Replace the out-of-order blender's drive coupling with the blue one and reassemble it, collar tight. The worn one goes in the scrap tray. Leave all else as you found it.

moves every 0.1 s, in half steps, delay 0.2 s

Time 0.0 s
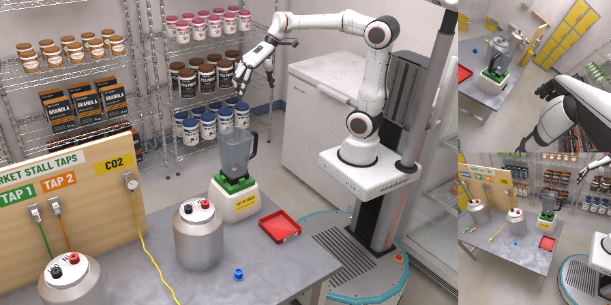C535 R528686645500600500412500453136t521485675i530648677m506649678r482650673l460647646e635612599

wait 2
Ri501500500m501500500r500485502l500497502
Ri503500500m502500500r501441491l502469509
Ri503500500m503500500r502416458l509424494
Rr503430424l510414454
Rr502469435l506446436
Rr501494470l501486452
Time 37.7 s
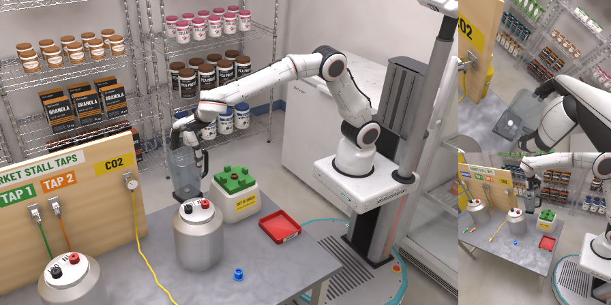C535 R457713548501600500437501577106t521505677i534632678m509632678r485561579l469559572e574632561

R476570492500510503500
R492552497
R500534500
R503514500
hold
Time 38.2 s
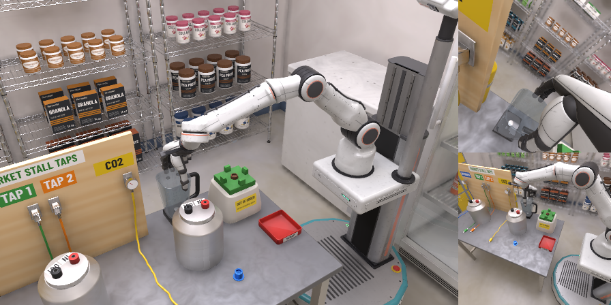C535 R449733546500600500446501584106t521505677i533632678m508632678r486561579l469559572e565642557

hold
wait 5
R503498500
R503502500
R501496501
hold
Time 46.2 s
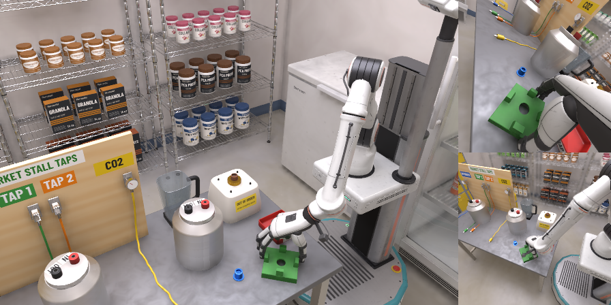C535 R544776489500600500402500521114t521500677i533636678m509636678r486560580l469559573e605626538

hold
Rt500517501i500491501m500492500r500501499
R500498503t500506500i500497500m500497500
Rt500499500i500501500m500501500r500499500
Rt500499500r500499500
Rt500499500i500502500m500502500
R501494501t500498500i500502500m500503500
R501476501t500493500i500505500m500506500r500500502l500499502
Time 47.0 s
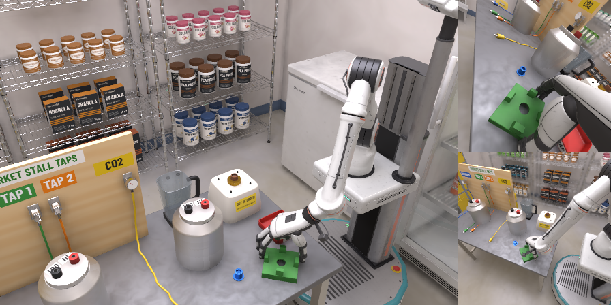C535 R544776489500600500402500521119t521498676i534638678m509638678r486559580l469559573e605626538

R500454503t500491500i500503501m500507500r500499506
R500434503500502500500i500504500m500504500r500499505l501497507
R497424508501506499500m500501500r500499509l501499504
R485414525501516499500
R473414547500526500500t500504500i500497500m500497500r500499507l501499506
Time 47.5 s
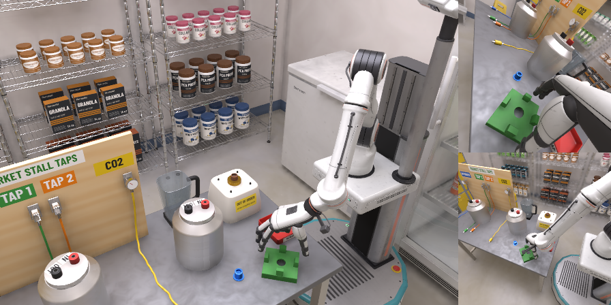C535 R544763490500600500403500523134t521488676i534644678m509645678r486558586l469556578e609621547

R464426564500532500500t500509500i500491500m500492500
R457442574501536499500t500512500i500488500m500488500
R456456575501538499500t500512500i500489500m500488500
R459464573500538500500t500512500i500488500m500488500
R460468571501538501500t500512500i500488500m500488500
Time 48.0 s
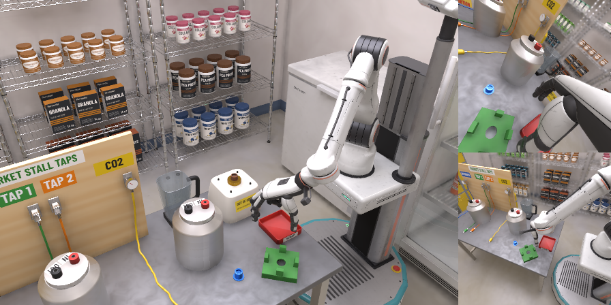C535 R535745506500600499414501551109t521501677i534631678m509633678r486557593l470555584e612616560

R462470570503538500500t500512500i500488500m500488500
R462472570503538500500t500511500i500488500m500488500
R460472568503538500500t500509500i500495500m500495500
R462472567503538500500t500503500i500495500m500495500
R460472568501538501500t500502500m500496500
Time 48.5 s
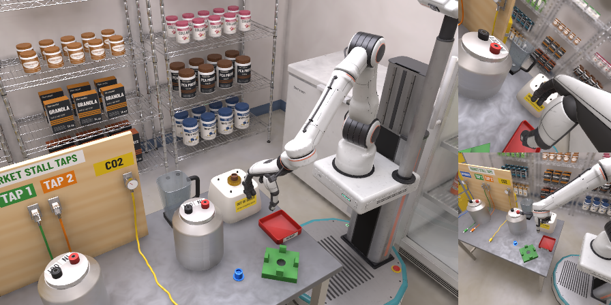C535 R524736525501600499437501578074t521519677i534613678m509615678r486557593l470555584e610615564

R460470571501538501500i500498500m500498500
R459470573503538500500t501511499i500494499m500495499r500501497l500501498
R456472578503538500500t500501500i500499500m500499500r499500500l500500501
R454476582503538500500t500499500i500501500r500500501l500500501
R453490587503536500500
